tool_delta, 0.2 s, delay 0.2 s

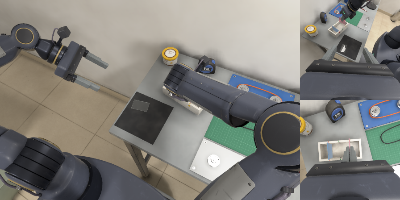R 106 671 425, 31 88 37, 77 0 -64, 1. L -206 539 419, 77 61 -17, -15 -10 -98, 85. Camera 751, -7 86 51, 100 9 0

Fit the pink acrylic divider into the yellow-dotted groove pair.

R499500505500500500499 L500500500
